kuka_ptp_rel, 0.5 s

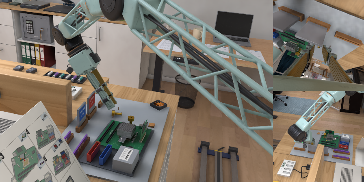R joints 41 71 51 -19 92 134, 620 -657 71, -61 9 -79, 12 -97 -21, 35. Torso joints 156. Base. Camera 290 388 682, 18 -87 -45, -97 -24 7

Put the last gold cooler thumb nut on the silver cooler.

PTP_REL {A1 0.29, A2 -0.11, A3 3.05, A4 0.10, A5 -3.79, A6 -0.38}
